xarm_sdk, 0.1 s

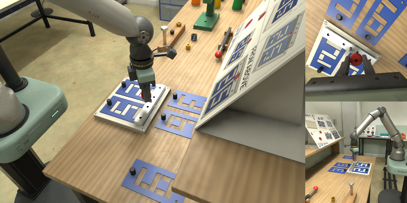R 461 243 89, 0 0 -100, 62 -78 0, 32. Base. Camera 745 -244 600, -34 63 -70, 91 42 -6
arm.set_servo_cartesian([461.4, 242.5, 89.3, 179.8, 0.0, 38.3])
arm.set_gripper_position(248)
base.move(0.0, 0.0, 0.0)

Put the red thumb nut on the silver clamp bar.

arm.set_servo_cartesian([463.8, 261.9, 84.4, 180.2, -0.1, 44.1])
arm.set_gripper_position(0)
base.move(0.0, 0.2, 0.0)
